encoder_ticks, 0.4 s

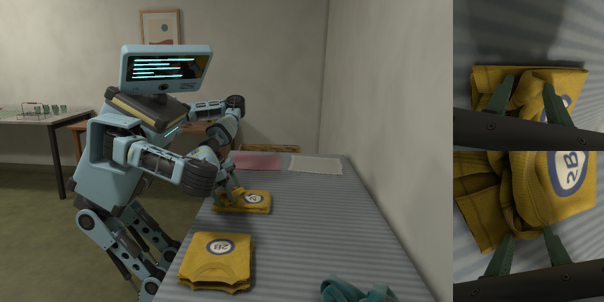R joints 110 26 -101 134 45 -95 19, 408 -75 824, 49 -1 -87, 87 0 49, 43. L joints 129 20 -118 133 -128 79 31, 412 74 823, 49 0 -87, 87 0 49, 44. Torso joints 366. Base. Camera 599 -1235 1388, -15 95 -29, 99 16 -1
3301,2345,903,3567,2566,962,2259,43,3521,2275,704,3556,595,2950,2400,44,366,0,0,2048

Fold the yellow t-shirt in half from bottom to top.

3307,2345,938,3528,2649,986,2216,55,3530,2287,725,3521,673,2906,2338,55,367,0,0,2048
